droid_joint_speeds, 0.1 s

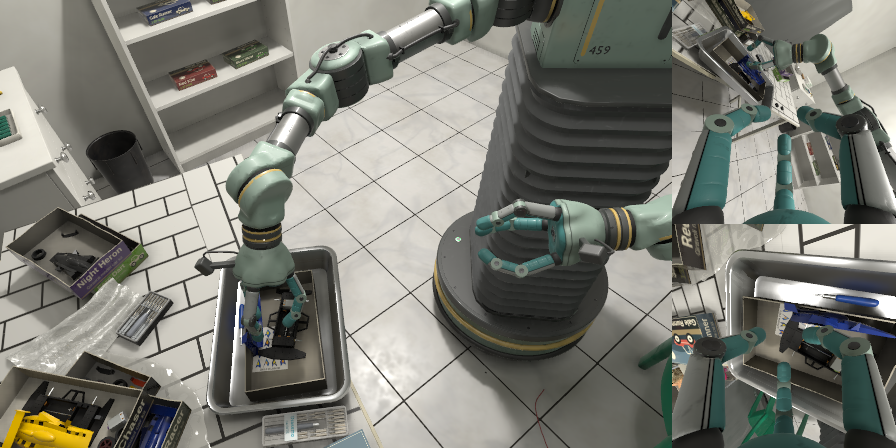R joints 74 58 -75 49 -114 71 -23, 623 -597 837, 42 -3 -91, -90 12 -42, 49, tips 0 -32 147, 28 16 147, -29 17 147. L joints 52 -1 -52 80 -103 50 -59, 514 -260 966, 4 -99 -15, -2 -15 99, 36, tips 0 26 146, 23 -13 146, -23 -13 146. Torso joints 310. Camera 948 -372 1468, -65 -17 -74, -16 98 -8

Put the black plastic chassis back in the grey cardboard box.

[-0.20, 0.15, 0.22, 0.16, 0.06, -0.40, 0.71, 0.65, 0.000, 0.000, 0.000, 0.000, 0.000, 0.000, 0.000, 0.000, 0.000, 0.00, 0.00, 0.00, 0.00, 0.00, 0.00, 0.00, 0.75, 0.000, 0.000, 0.000, 0.000, 0.000, 0.000, 0.000, 0.000, 0.000, 0.000]
